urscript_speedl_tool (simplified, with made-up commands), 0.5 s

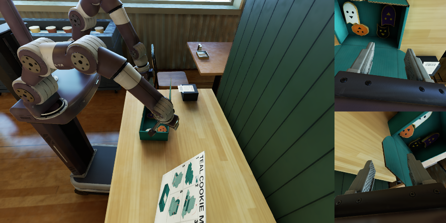R 28 569 508, 15 88 45, -88 -8 47, 65. L -81 542 753, 23 97 -2, 12 -1 99, 61. Base. Camera 1545, 2 69 72, 100 -3 0

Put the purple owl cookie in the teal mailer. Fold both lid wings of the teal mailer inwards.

right: speedl(in_tool([0.000, 0.001, 0.009, 0.00, 0.00, 0.00]), a=5)
right: rq_move(78)
left: speedl(in_tool([-0.130, 0.105, -0.152, 0.32, -0.31, 0.68]), a=5)
left: rq_move(89)
set_base([0.000, 0.000, 0.000])
